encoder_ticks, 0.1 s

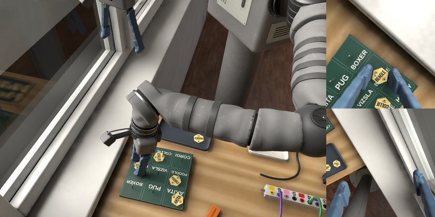R joints 145 -5 -145 93 -37 66 172, 491 0 1087, 0 0 -100, 54 -84 0, 124. L joints 72 55 -81 101 102 -94 -113, 558 302 873, 15 -2 -99, -13 -99 0, 34. Camera 642 687 1532, -26 -62 -74, -92 39 0
3696,1991,397,3109,1628,2795,4010,124,2867,2672,1125,3196,3205,973,764,34

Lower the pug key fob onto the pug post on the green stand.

3696,1991,397,3110,1628,2795,4010,124,2892,2677,1127,3212,3232,944,781,41
